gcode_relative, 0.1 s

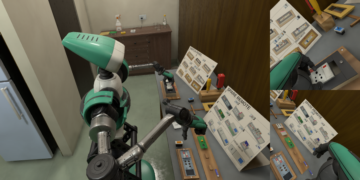R 411 -253 316, 1 0 -100, 91 41 1, 66, tips 16 6 125, 23 87 126, 6 87 126, -10 40 66, -21 39 60. L 423 539 77, 0 0 -100, -100 0 0, 19, tips 15 -23 124, 15 -71 125, 6 -44 74, -10 -40 66, -21 -39 59. Base. Camera 213 -852 993, -6 83 -56, 99 0 -10

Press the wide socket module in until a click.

T1 G91 G1 X0.0 Y0.0 Z0.0 A0.0 B0.0 C0.0 S66.4
T2 G91 G1 X0.1 Y-0.6 Z7.9 A0.0 B0.0 C0.0 S46.2
T2 M100 (thumb) -1.1 -1.6 -0.6
T2 M100 (index) 0.0 -2.2 -1.0
